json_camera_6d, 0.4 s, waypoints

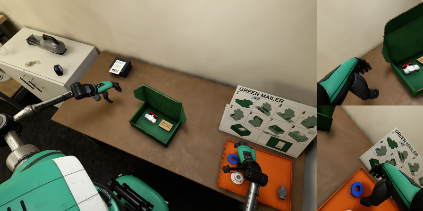R 397 252 893, 16 40 90, 12 -92 38, 76, tips 15 1 124, 21 92 125, 4 92 125, -13 93 122, -28 94 107. L -244 -55 1001, 31 47 83, -52 81 -26, 63, tips 15 -8 124, 21 -86 125, 4 -86 125, -13 -86 122, -27 -88 109. Base. Camera 1027, -7 -48 -87
{"right": {"position": [0.397, 0.252, 0.893], "rotation": [-0.980, -0.042, 0.194, 0.115, -0.917, 0.383], "gripper": 0.076, "thumb": [0.015, 0.001, 0.124], "index": [0.021, 0.092, 0.125], "middle": [0.004, 0.092, 0.125], "ring": [-0.013, 0.093, 0.122], "little": [-0.028, 0.094, 0.107]}, "left": {"position": [-0.244, -0.055, 1.001], "rotation": [0.794, 0.350, -0.497, -0.523, 0.811, -0.263], "gripper": 0.063, "thumb": [0.015, -0.008, 0.124], "index": [0.021, -0.086, 0.125], "middle": [0.004, -0.086, 0.125], "ring": [-0.013, -0.086, 0.122], "little": [-0.027, -0.088, 0.109]}, "base": [0.000, 0.000, 0.000]}

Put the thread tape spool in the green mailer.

{"right": {"position": [0.404, 0.288, 0.959], "rotation": [-0.979, -0.049, 0.199, 0.123, -0.916, 0.382], "gripper": 0.064, "thumb": [0.015, 0.008, 0.124], "index": [0.021, 0.086, 0.125], "middle": [0.004, 0.087, 0.125], "ring": [-0.013, 0.087, 0.122], "little": [-0.028, 0.090, 0.109]}, "left": {"position": [-0.244, -0.055, 1.001], "rotation": [0.794, 0.350, -0.497, -0.523, 0.811, -0.263], "gripper": 0.063, "thumb": [0.015, -0.008, 0.124], "index": [0.021, -0.085, 0.125], "middle": [0.004, -0.086, 0.125], "ring": [-0.013, -0.087, 0.122], "little": [-0.027, -0.087, 0.109]}, "base": [0.000, 0.000, 0.000]}
